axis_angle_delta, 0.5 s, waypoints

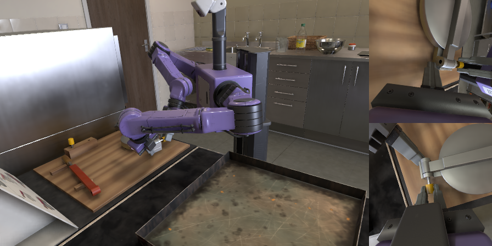R 346 209 49, 42 34 -84, 50 -86 -10, 18. L 417 275 33, -21 -55 -81, -75 -44 50, 0. Base. Camera 422 1120 489, -15 -91 -39, -98 19 -6

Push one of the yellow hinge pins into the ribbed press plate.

right position: 2.0 1.1 0.0; rotation: 0.51 -0.85 -0.15 0.6; gripper: 0.0
left position: -0.4 -0.3 0.0; rotation: -0.46 0.77 -0.44 1.0; gripper: 0.0
base: 0.0 0.0 0.0
